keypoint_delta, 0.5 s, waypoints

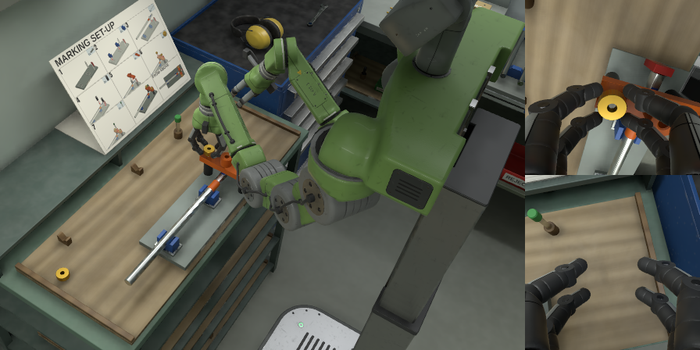R 56 1134 1318, -37 87 32, 65 0 76, 52, tips 19 -34 146, 18 35 147, -18 34 146, -18 -34 146. L -38 1181 1130, 1 100 1, 96 0 -26, 20, tips 18 18 146, 18 -18 147, -18 -19 147, -18 18 146. Base. Camera 1315, 7 75 66, 100 -10 0

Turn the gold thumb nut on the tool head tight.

R500500500t500500500i500500500m500500500r500500500 L500501500486500501513500496t500492500i500508500m500509500r500492500 B500500500
